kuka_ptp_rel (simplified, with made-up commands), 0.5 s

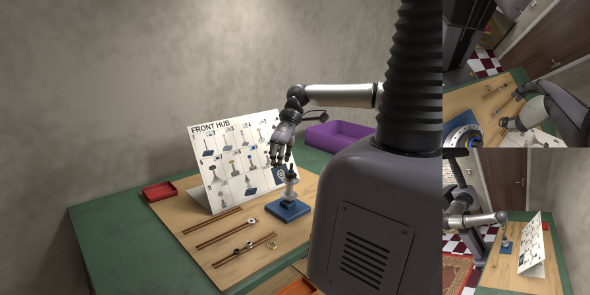R joints 153 79 24 100 -44 -81 -87, 390 -295 212, 0 0 -100, -11 99 0, 44, tips 12 11 105, 20 67 106, 5 68 105, -8 34 56. Torso joints 842. Base. Camera -15 343 549, 67 -65 -37, -70 -72 -1

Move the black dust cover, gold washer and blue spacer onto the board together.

PTP_REL {A1 -9.24, A2 22.26, A3 23.64, A4 8.47, A5 -28.00, A6 2.43, A7 40.73}
GRIP(44.5)
